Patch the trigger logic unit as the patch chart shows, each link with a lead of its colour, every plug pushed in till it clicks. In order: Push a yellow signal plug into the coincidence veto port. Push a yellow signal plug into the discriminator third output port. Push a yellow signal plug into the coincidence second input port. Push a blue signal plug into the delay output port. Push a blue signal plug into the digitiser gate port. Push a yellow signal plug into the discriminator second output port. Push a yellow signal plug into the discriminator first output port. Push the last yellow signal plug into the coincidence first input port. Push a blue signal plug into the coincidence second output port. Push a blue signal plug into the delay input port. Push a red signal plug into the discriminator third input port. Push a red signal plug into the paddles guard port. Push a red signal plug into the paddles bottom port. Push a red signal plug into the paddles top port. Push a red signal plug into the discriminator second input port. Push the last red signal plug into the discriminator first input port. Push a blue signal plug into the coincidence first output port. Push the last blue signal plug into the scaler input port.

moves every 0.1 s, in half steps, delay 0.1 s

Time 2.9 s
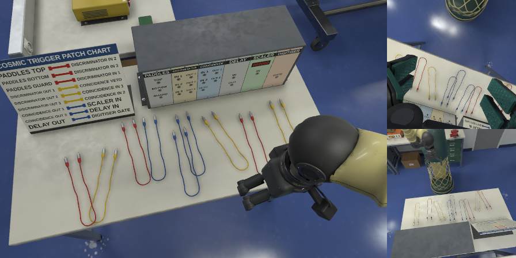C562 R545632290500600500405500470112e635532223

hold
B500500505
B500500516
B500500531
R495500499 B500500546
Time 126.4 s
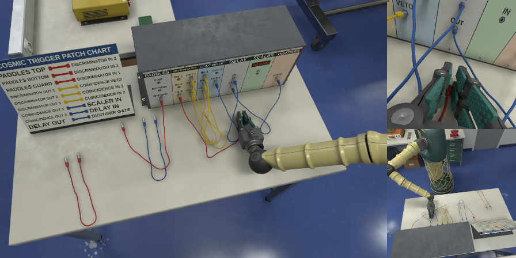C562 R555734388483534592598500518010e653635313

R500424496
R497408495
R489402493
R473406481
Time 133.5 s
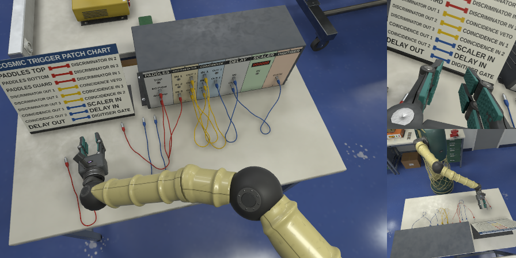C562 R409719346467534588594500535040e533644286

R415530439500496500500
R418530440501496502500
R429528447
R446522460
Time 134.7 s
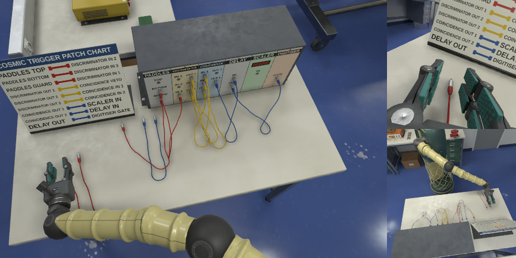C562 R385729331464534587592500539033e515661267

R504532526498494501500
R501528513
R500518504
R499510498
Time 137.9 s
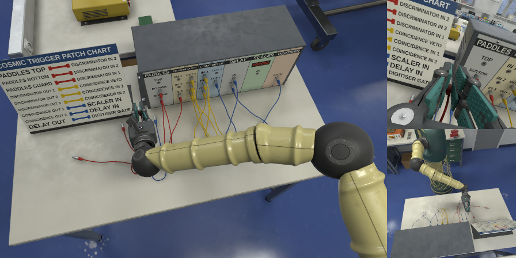C562 R463695374476534591597500525011e584618310

R573494536
R547496523
R521496511
R508498502
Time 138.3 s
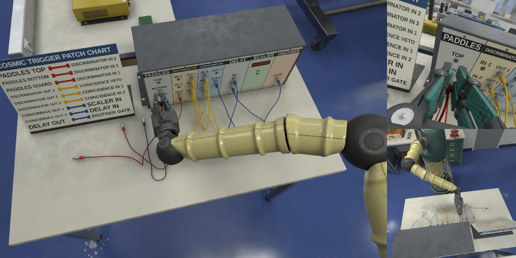C562 R477694381477534591597501524011e594617312

hold
hold
hold
R496498498
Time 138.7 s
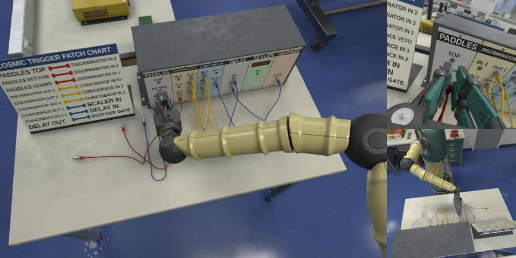C562 R477694381477534591597501524011e595617312

hold
R498498504
R492500526
R488500547
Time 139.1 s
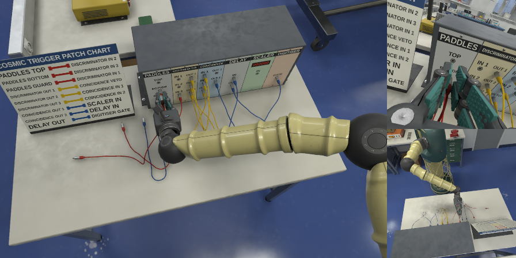C562 R477694382477534591597500524011e593617312

R487500552e480506498
R490498546
R492496533502500499500
R494498525
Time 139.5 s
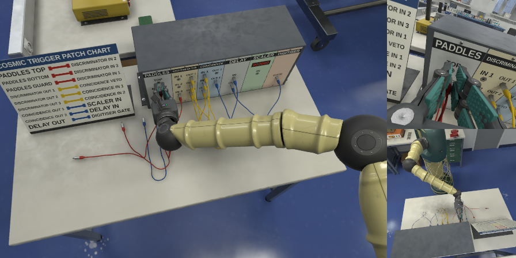C562 R474694393478534591597500523011e590619311

R494500522
R496500521
R495500519
R496500516
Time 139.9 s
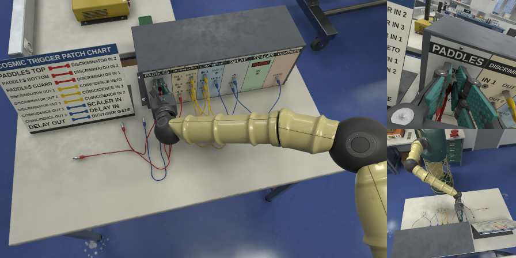C562 R473694396478535591597500524011e588620311

R498500513
R497500511
R500500504
R501500497
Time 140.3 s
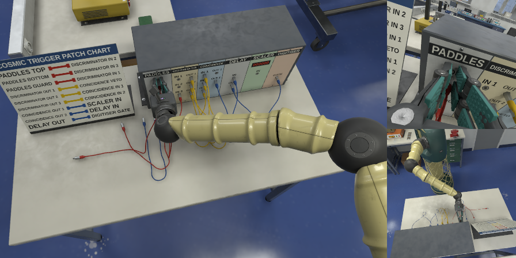C562 R473694397478535591597500523011e588620311

hold
hold
R501500497
R501500495
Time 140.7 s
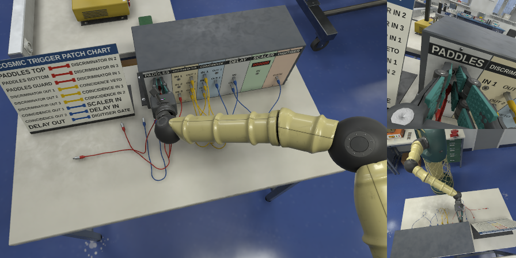C562 R473694396478534591597500524011e588620312

hold
hold
R500498496497500499515
hold
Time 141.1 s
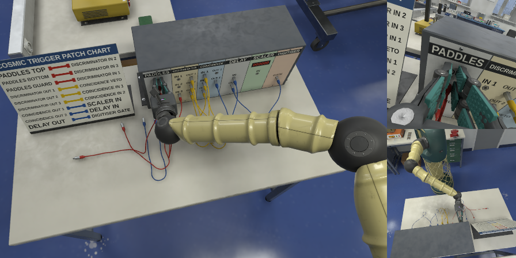C562 R473694396478533592597500524011e589620312

hold
hold
R501492495
R503482489
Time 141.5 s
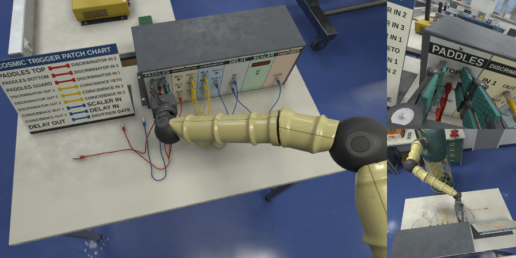C562 R473694396478534591597500524026e589619311

R502470476500496500500
R497464460500490500500
R488472449500482500514
R473488444500474500500
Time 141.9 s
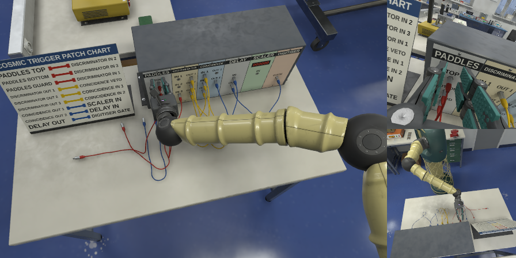C562 R473688390473534590596500529026e594614311

R458506448500466500500
R444518461500464500500
R436530471500464500500
R431538474500462500500
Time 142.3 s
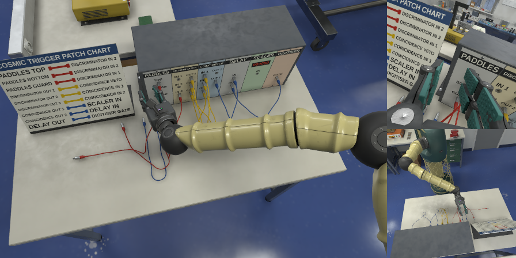C562 R464690380452534581586500551040e596616312

R434542474500462500500
R435540469501462502500
R435542462501462502500
R438542458500462500500
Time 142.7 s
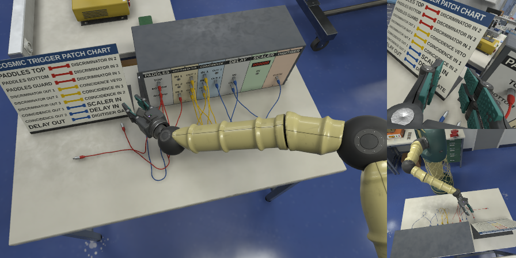C562 R449698373432534565569500572040e593625314

R438540458500462500500
R439540457500462500500
R439542457500462500500
R439542457501462502500
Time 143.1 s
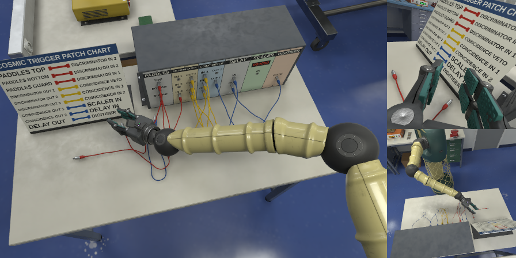C562 R436707364417535544547500588040e589637315

R439542457501462502500
R439542457500462500500
R439540457500462500500
R440542459500464500500
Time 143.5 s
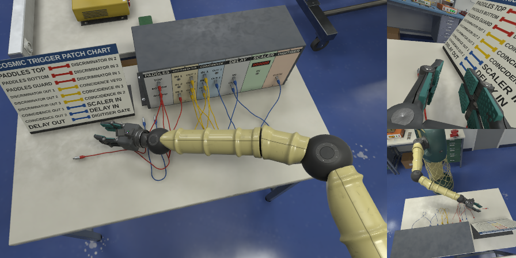C562 R422716355408535520521500598040e583656314

R440544459498466501500
R438546455499470503500
R443542459501478502500e441572468
R451532464
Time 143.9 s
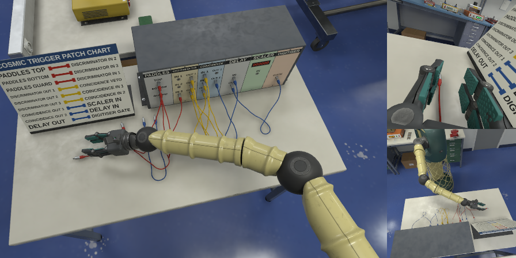C562 R409725346406534497497500600040e571673308

R470518476500496500500
R488506488
R499502498
hold
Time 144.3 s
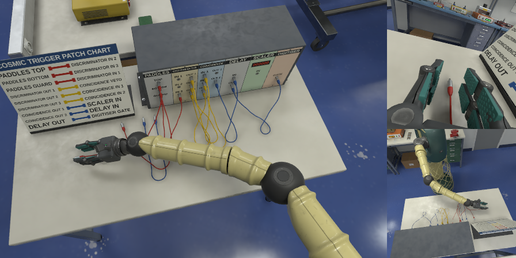C562 R404728342406535494494500600040e566676305

hold
R499498498
hold
hold
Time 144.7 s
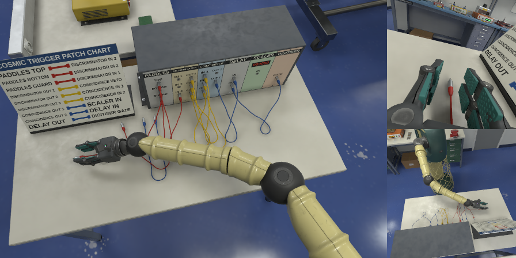C562 R403728342406535494494500600040e566676305

hold
R489506504500502500492
R479514508
R476526510500504500500
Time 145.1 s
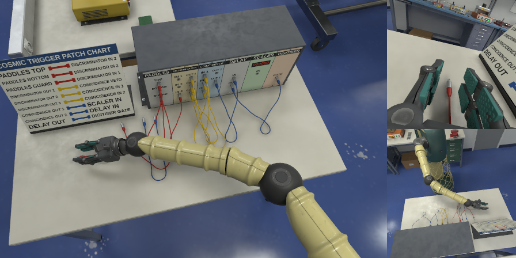C562 R401730343406535495494500600032e563677304

R477532509
R487528505
R495518499
R499508498
